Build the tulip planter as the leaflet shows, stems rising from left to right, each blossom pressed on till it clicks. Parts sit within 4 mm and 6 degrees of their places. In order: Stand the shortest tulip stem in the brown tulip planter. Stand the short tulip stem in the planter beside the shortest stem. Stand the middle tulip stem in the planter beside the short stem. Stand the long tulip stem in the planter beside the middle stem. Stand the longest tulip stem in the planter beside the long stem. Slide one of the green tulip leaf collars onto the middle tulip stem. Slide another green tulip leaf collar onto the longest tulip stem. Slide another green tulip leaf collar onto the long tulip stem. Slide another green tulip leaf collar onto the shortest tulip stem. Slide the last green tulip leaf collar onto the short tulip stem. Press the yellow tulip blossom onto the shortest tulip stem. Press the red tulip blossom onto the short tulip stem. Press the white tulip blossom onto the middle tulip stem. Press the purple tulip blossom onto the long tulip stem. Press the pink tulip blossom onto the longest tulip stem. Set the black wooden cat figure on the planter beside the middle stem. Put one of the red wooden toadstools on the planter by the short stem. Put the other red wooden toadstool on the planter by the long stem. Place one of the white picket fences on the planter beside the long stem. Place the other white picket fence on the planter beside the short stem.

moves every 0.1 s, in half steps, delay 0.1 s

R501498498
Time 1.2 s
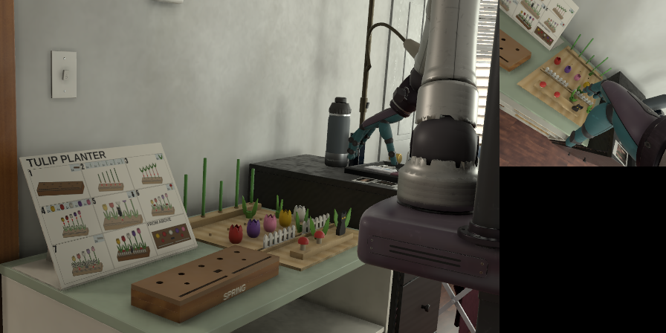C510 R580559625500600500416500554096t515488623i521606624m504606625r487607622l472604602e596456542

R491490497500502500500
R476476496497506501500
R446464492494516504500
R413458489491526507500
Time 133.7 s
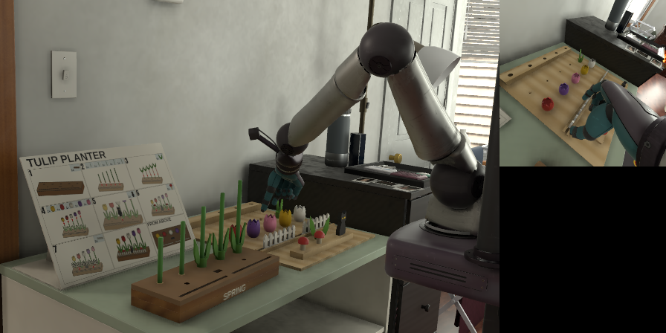C510 R516590630466594511533500594042t515507624i515586626m506543575r490540566l479540560e562493531

R495472642502480501500
R497474643501480503500
R498480644499478502500
R505484644500476500500
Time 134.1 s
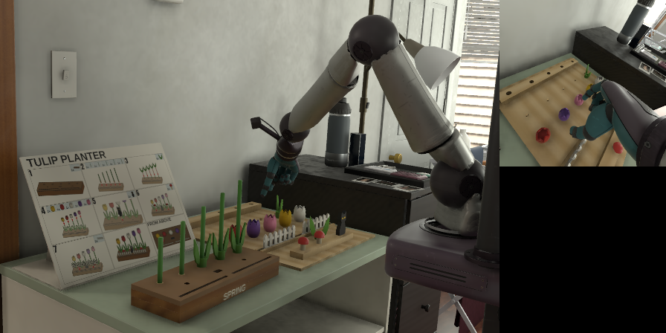C510 R514587651465593508523500597042t515507624i515586626m506543575r490540566l479540560e561488555

R509492643500474500500
R517500639501472503500
R522508637501472503500e559512658
R532518634501470503500e569522655
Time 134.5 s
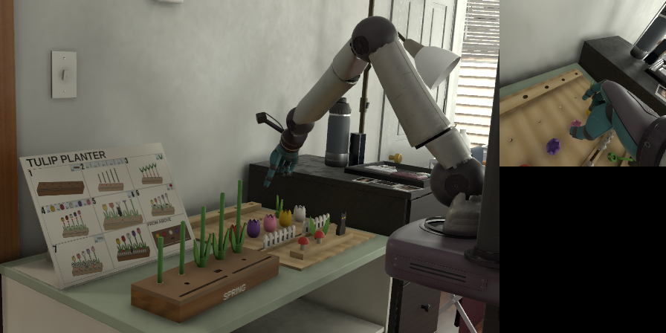C510 R517587677465594502505500600042t515507624i515586626m506543575r490540566l479540560e569488582

R535528629499468502500e581536657
R542536627499466502500
R546542624499466502500
R543546613501468503500
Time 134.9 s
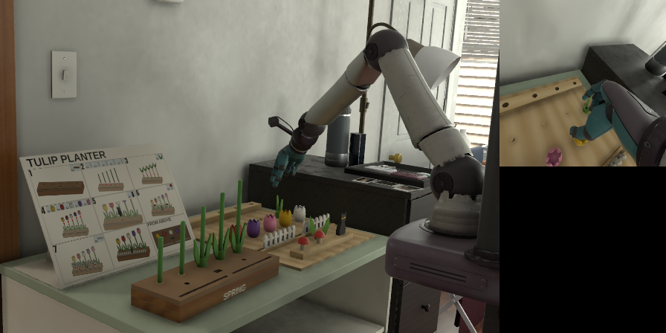C510 R522593695465594495488501599042t515507624i515586626m506543575r490540566l479540560e583495607

R536548591501474503500
R522542559501482503500
R512534527
R502524507
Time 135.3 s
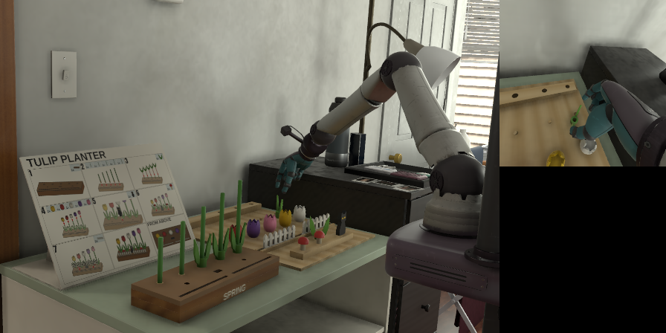C510 R527600708466594491476500597042t515507624i515586626m506543575r490540566l479540560e594505622

R501516498
hold
hold
hold
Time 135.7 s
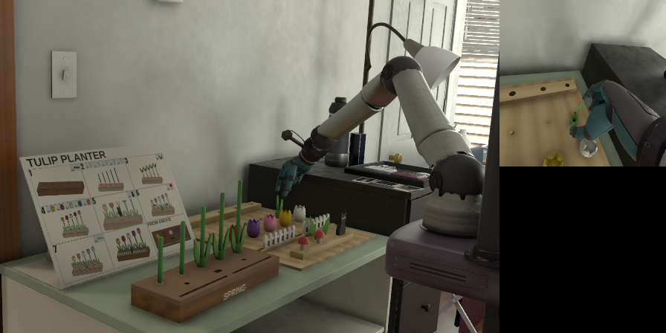C510 R527602708465593491475500597042t515507624i515586626m506543575r490540566l479540560e594507623

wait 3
R499500496
hold
R499498496
hold
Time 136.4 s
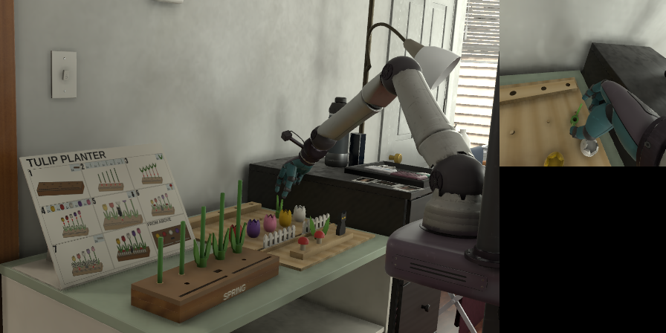C510 R527602708465593491475500597042t515507624i515586626m506543575r490540566l479540560e594507623

hold
hold
R501520498
R501540498
R501558498500502500500
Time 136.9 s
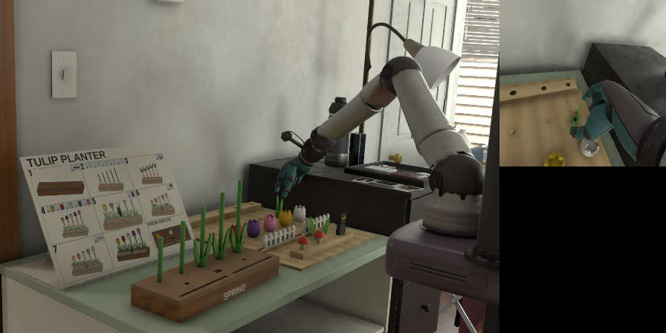C510 R527605707465593491475500597042t515507624i515586626m506543575r490540566l479540560e594508624

R503554499
R501538496
hold
R501506498
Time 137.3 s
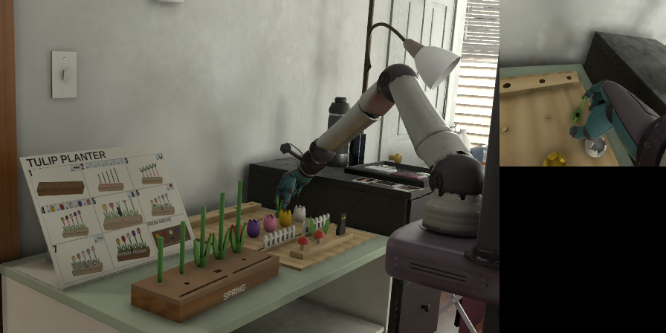C510 R527612707465593491476500597042t515507624i515586626m506543575r490540566l479540560e593512627

R501500498
Rt500505500i500496500
hold
Rt500505500i500495500
Rt500504500i500495500
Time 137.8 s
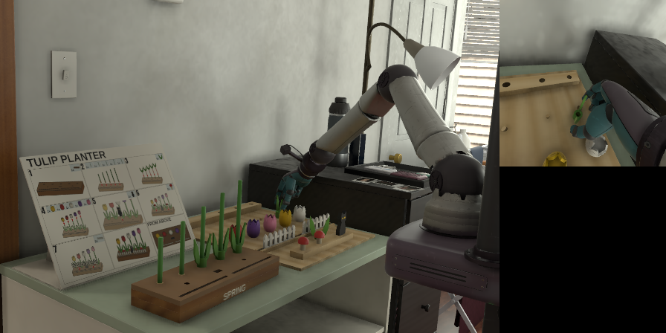C510 R527613707465593492476500597037t515511624i515582626m506543575r490540566l479540560e593512627

Ri500495500
Rt500499500i500499500
Rt501503500i501496500m500500499
Rt501509499i501492499m500500497r500500497l500500498
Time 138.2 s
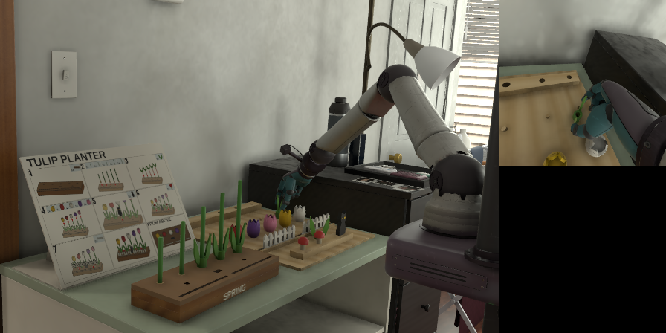C510 R527613707465593492476500597034t515512625i515579626m507543574r490540566l479540559e593512627

Rt501512499i501489499
R501492498m500500497r500500497l501500497
R501488498t500513498i500488498m500500497r500500497
R501482498m500500497r500500497l501500498
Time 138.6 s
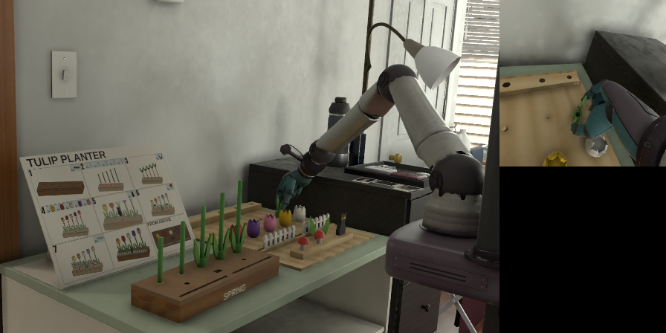C510 R527612707465593492476500597032t515514624i515578625m507543570r490540562l479540556e593511626

R501482498i501488498m500500497r500500497l500500498
R503486499t501512499m500500497r500500497l500500498
hold
Rm500500497r500501497l500501498
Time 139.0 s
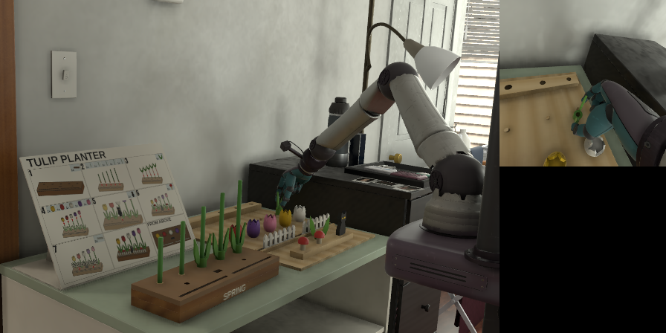C510 R527610707465593492476500597032t515514624i515578625m507543567r490540559l479540554e593510626

R501496498
hold
Rt500513499m500501498r499501499l500501498
hold
R499496496499498502500
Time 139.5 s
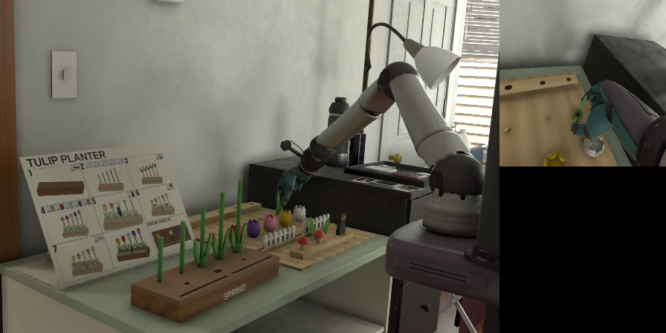C510 R527609707465593492476500597032t515514624i515578625m507544563r490542557l478541551e593510626

R493486485499494502500m500501499r500502499
R483472469500486500500
R465458441500476500500
R453452418500466500500
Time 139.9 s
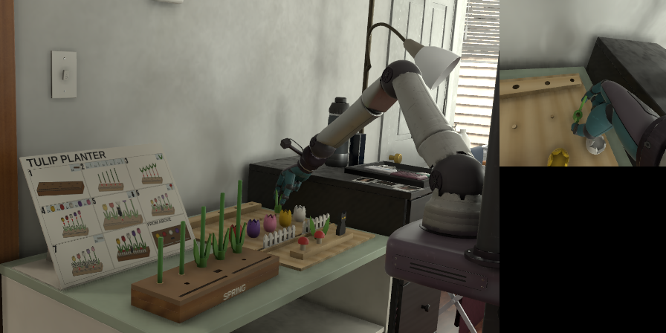C510 R523605701466593488468500595033t514514625i515578625m507545562r490543556l478542551e595508624

R442452399500458500500
R436452391500452500500
R433454388500452500500
R435456388499452502500
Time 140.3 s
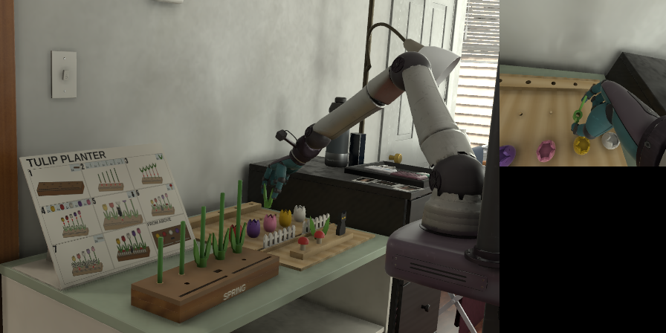C510 R514598685470593481447500585033t514514625i515578625m507545562r490543556l478542551e600503622

R436458386497452501500
R438458385497452501500
R439458383498452499500
R442458382500452500500
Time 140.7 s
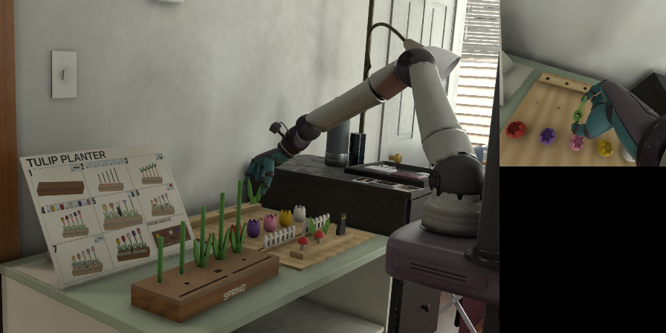C510 R503591666476593473425500567033t514514625i515578625m507545562r490543556l478542551e602501620

R445458379500452500500
R445458379499452502500
R447458378497452501500
R449458378498452499500
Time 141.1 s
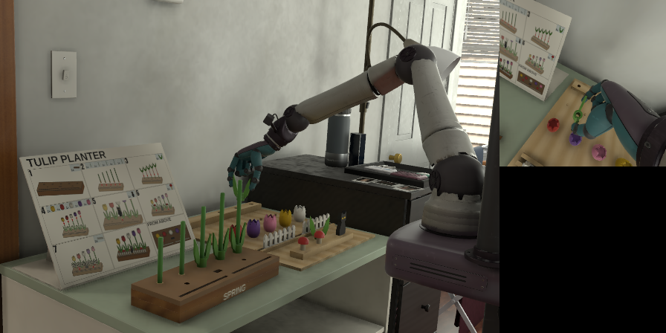C510 R493584643486593466408500540033t514514625i515578625m507545562r490543556l478542551e600499618

R452458377498452499500
R453458375500452500500
R455458374499452502500
R455458374500454500500e465506496
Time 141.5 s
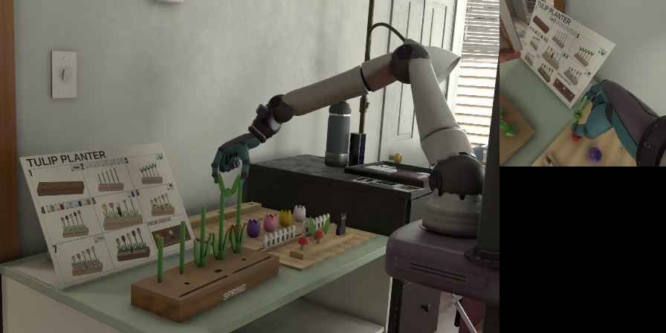C510 R485577622496593464401500513033t514514625i515578625m507545562r490543556l478542551e596499617

R458460373498454499500e459510496
R458460373498454499500
R458462373500452500500
R458464371500452500500
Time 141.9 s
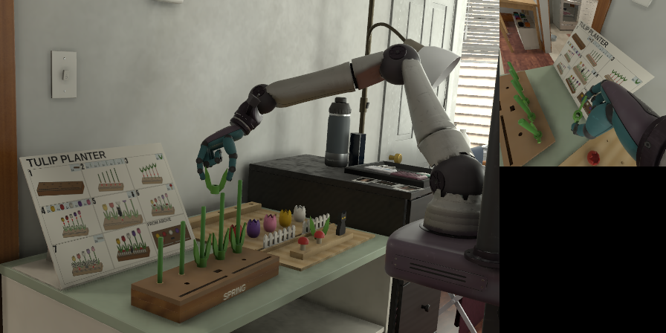C510 R478570601506593464401501486033t514514625i515578625m507545562r490543556l478542551e588500615

R461466370500452500500
R461470370498454499500
R461474370497454501500
R461480370497452501500
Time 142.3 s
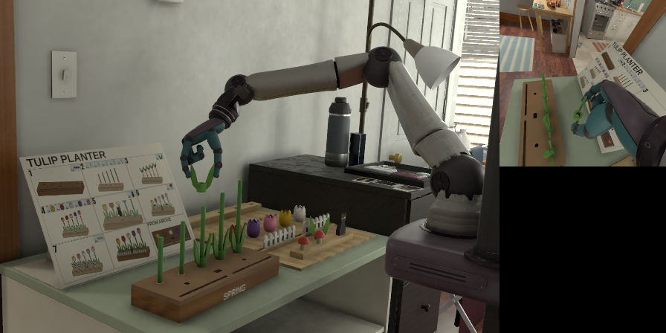C510 R472566581515593466407501462033t514514625i515578625m507545562r490543556l478542551e576503612

R461486368500452500500
R463492369500452500500
R466504367500454500500
R468516368500454500500
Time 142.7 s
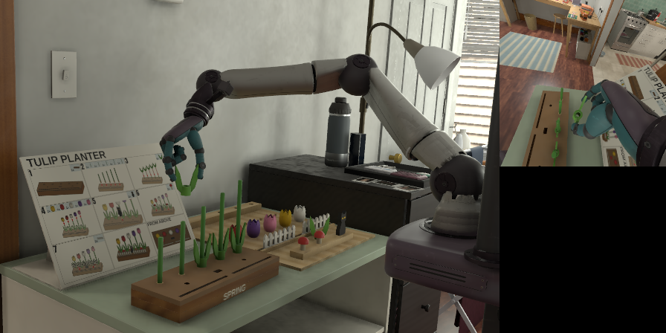C510 R465565557525593473424501435033t514514625i515578625m507545562r490543556l478542551e561509605

R470528369500454500500
R470536373500454500500
R477542390500462500500t502512499
R482542413499470502500
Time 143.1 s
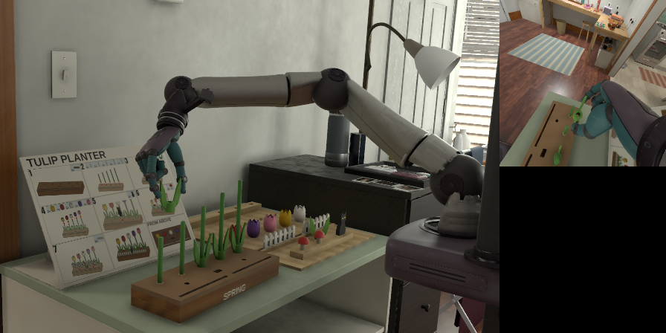C510 R460572536531593480442502418033t515514625i515578625m507545562r490543556l478542551e545519593

R491538448499482502500
R498530476
R502520494
R503510499
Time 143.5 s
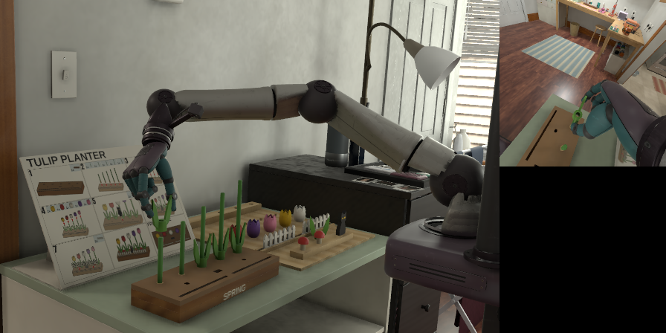C510 R459576531532593481447501415033t516514625i515578625m507545562r490543556l478542551e540523589

R502504501500500500500t500513498
hold
R504500499
hold
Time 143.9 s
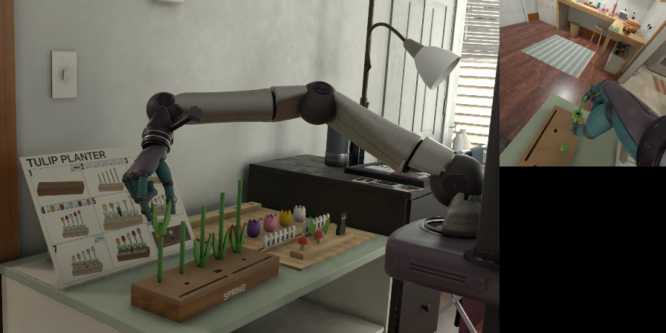C510 R459577531532593482447501415033t515514624i515578625m507545562r490543556l478542551e540524589

hold
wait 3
R505496504
hold
hold
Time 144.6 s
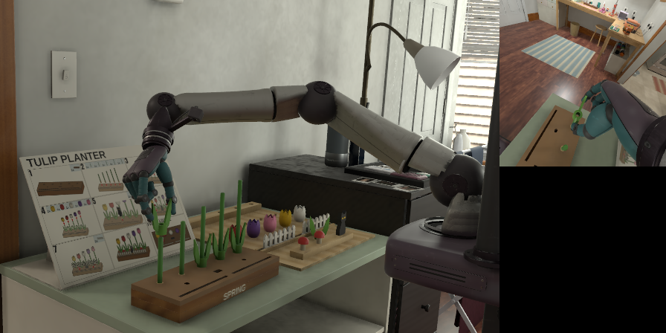C510 R459577532532593482447501415033t515514624i515578625m507545562r490543556l478542551e540523589

hold
hold
R504500499500502500500
R504506501501504503500
R504508501501506503500
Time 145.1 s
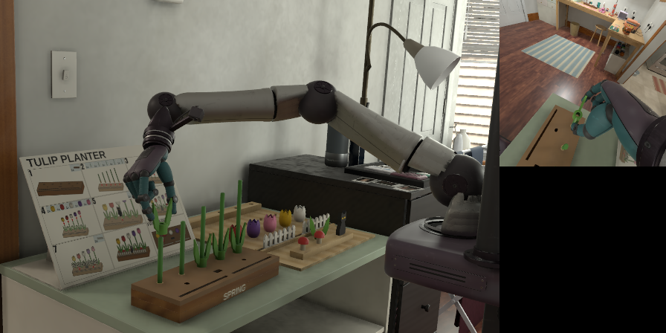C510 R460578532532593481447501415033t515514624i515578625m507545562r490543556l478542551e540523589

R501506503
R502504501
R502506501e497508503
R502510501e496512505
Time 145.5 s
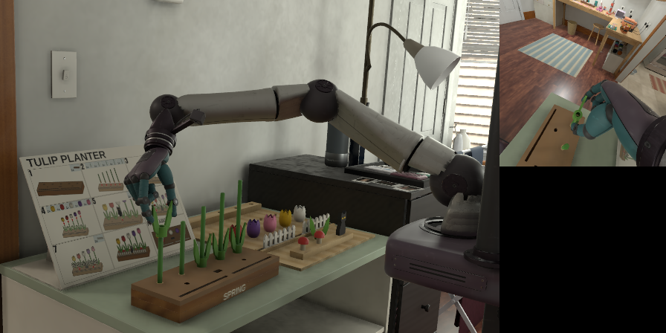C510 R459579532531593481445501416033t515514624i515578625m507545562r490543556l478542551e541523590

R502512501
R504514501
R504510501
hold
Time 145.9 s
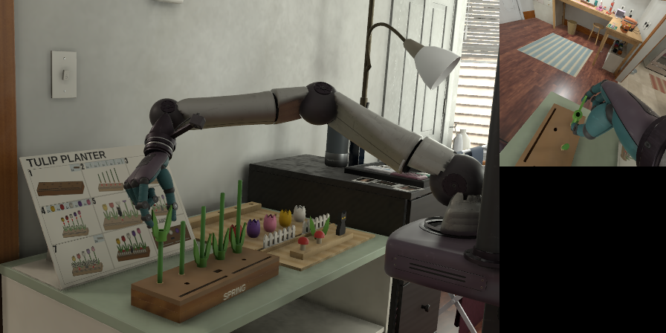C510 R459581532531593481445501417033t515514624i515578625m507545562r490543556l478542551e541524591

hold
hold
R503512499
R503530499
R503552499
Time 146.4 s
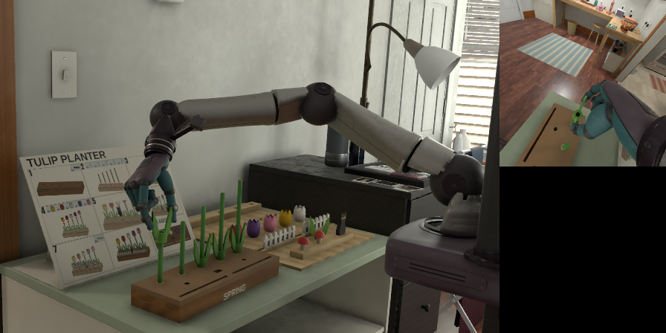C510 R459584532531593481445501416033t515514624i515578625m507545562r490543556l478542551e540525591

R502568501
R502576501502502501500
R502576501
R504566499t499512499i501488499
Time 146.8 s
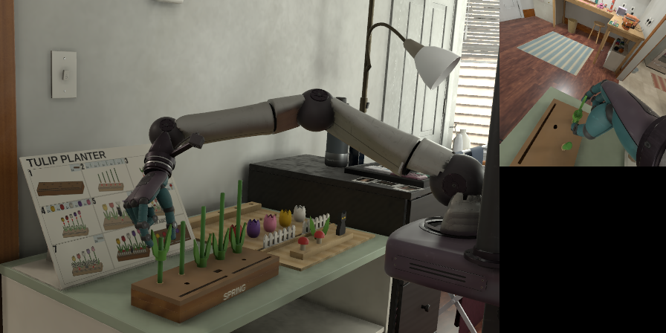C510 R459596532531593482445502417033t515514624i515578625m507545562r490543556l478542551e539530592

R504552499
R504530501
R502512501
R502502501
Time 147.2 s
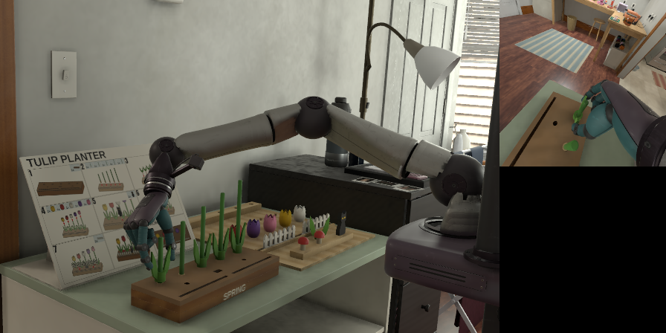C510 R459603532531593482444502417033t514514624i515578625m507545562r490543556l478542551e538533593

hold
Rt502513498
hold
Rt501506499i501494499
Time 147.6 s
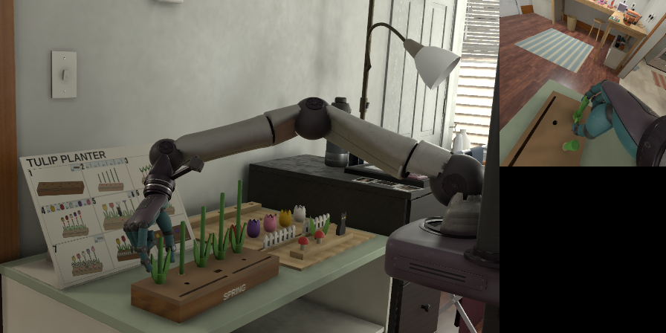C510 R459603532530593482444502417033t514514624i515579626m507545562r490543556l478542551e538533593

Rt499500500i500499500
Rt499498500i500502500
Rt500496500i500504500
Rt500496500i500504500
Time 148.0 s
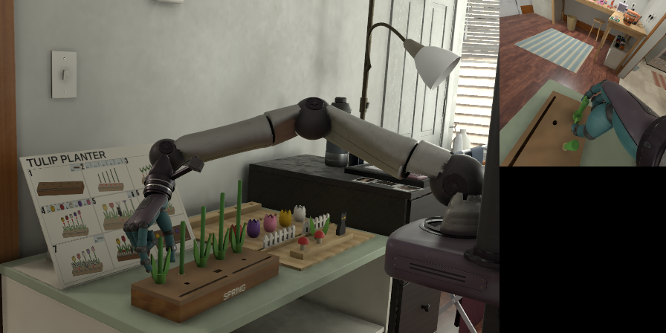C510 R459603532530593482444502417037t514512624i515581625m507545562r490543556l478542551e538533593

Ri500504500m500500501r500499501l500500501
Rt501499500i500502500m500499505r500498504l500499503
Rm500498507r500499503l501497504
R501492509m500498508r500499506l501498505
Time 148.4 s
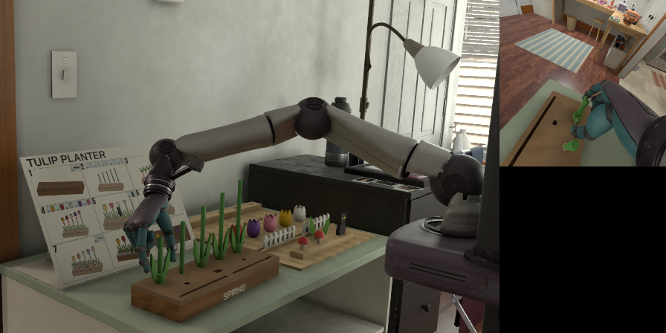C510 R459603532530593482444502417040t514509624i515584625m507544567r490542559l478540553e538533593

R495480526500496500500m500500506l500499503
R495478556499490502500t500512500i500488500m500500505r500499506l500500505
R504486591501482503500
R518502617501476503500t500511500i500488500
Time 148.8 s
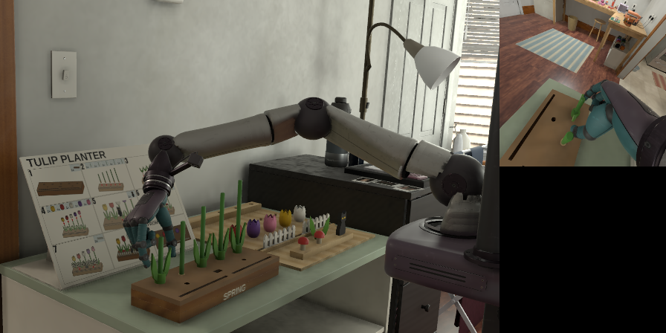C510 R459600539531594483448501414027t515517624i515575626m507543574r490540565l478539559e538534594

R533514630501472503500t500509500i500487500
R545516630501472504500t500508500i500489500e525526555
R556512630501474504500t500509500i500493500
R564504626501478504500t501501500i501495499
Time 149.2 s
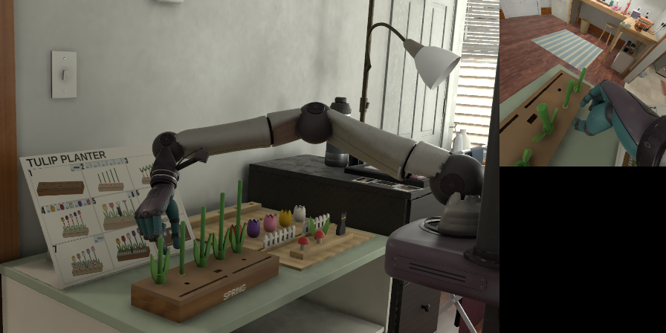C510 R465603562530595489462501407010t515528624i515563626m507543574r490540566l479539560e543537603

R572498623501480503500t501506499i501491498m500500498r500500498l500500498
R577494618502484501500t501500500i500498500m499500500r500499500l501500500
R582490618502486501500t500504499i500497499m500500499r500500499l500500499
R585486614500486500500t499502501i499505501m500500501r500500501l500500501
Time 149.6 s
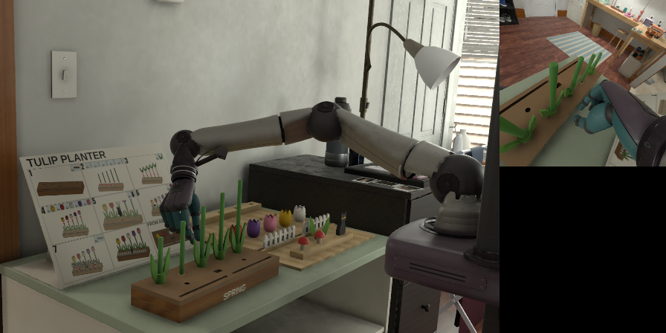C510 R477603582530595492472501404005t516531624i516558625m506543574r490540565l479539559e552535614

R587482613499488502500
R591480610499488502500
R593482609499488502500i500501500e572484549
R594482607500488500500e570488543
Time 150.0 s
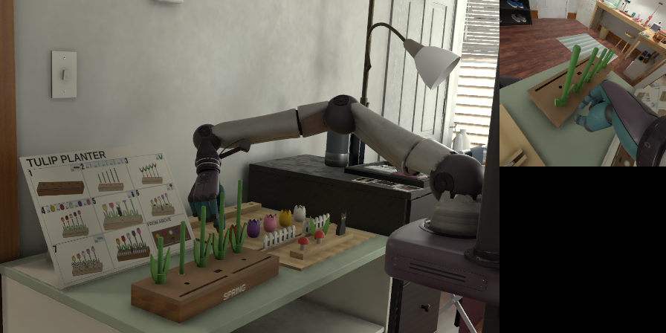C510 R490600599529595494478500402005t515533625i515561626m506543574r490540566l478539560e564531623

R596486606500488500500
R597488604502486501500
R600488601501486503500
R603490600499484502500
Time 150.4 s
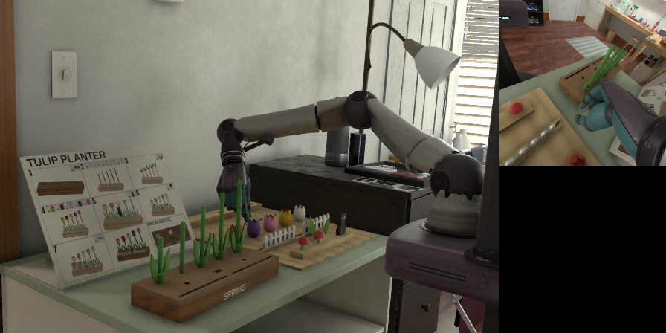C510 R508598619528596497487501401004t515533625i516561625m506543574r490540566l478539560e576528629

R606492596499484502500
R607496595500484500500
R608496591499484502500e567498521
R611498590499482502500e565502521
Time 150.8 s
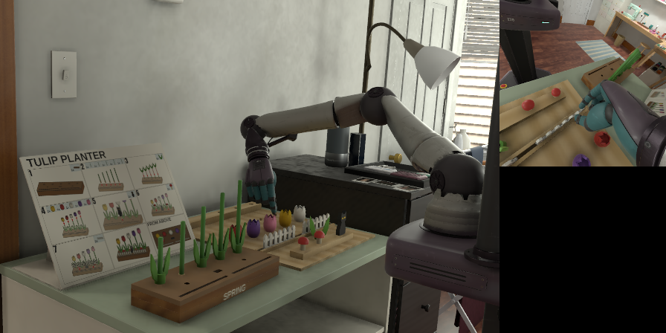C510 R523597634527596499494500400004t515533625i516561625m506543574r490540566l478539560e588526633

R611502588499482502500
R603506582500484500500
R589512572500486500500
R565516550502490501500
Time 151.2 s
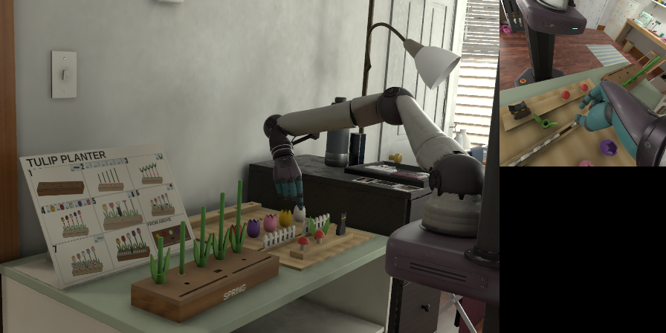C510 R541598649526597501504500400004t515533625i516561625m506543574r490540566l478539560e598527636

R537520528
R516518510
R504516501500498500500
hold
